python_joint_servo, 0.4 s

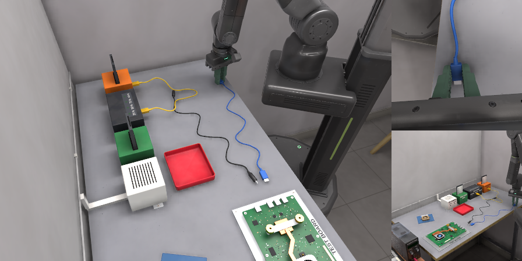R joints -22 45 127 0 8 61, 337 42 12, 0 0 -100, 63 77 0, 16. Torso joints 460. Base. Camera 181 957 684, 19 -67 -72, -96 -26 -1
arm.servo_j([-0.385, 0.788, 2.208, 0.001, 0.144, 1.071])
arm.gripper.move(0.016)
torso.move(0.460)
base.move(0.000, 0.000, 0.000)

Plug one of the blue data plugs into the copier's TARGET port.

arm.servo_j([-0.387, 0.708, 2.206, 0.001, 0.227, 1.052])
arm.gripper.move(0.000)
